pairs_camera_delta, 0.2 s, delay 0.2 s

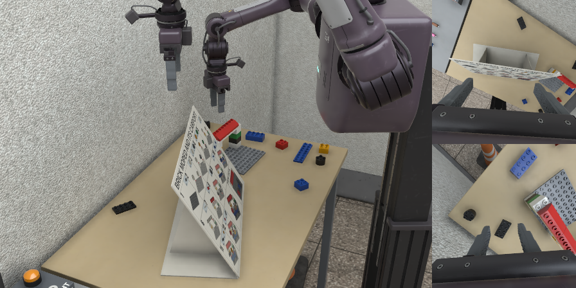R 5 -133 1828, 2 88 48, 43 43 -80, 49. L -98 -161 1238, 2 88 48, 1 -48 88, 110. Base. Camera 902, -1 -87 -48

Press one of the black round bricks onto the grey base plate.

R: position x=-33 y=+4 z=+87 rotation rx=+0.8 ry=+24.0 rz=+13.3 | L: position x=+0 y=+0 z=+0 rotation rx=+0.1 ry=+0.0 rz=+0.0 | base forward=+0 left=+0 turn_left=+0.0
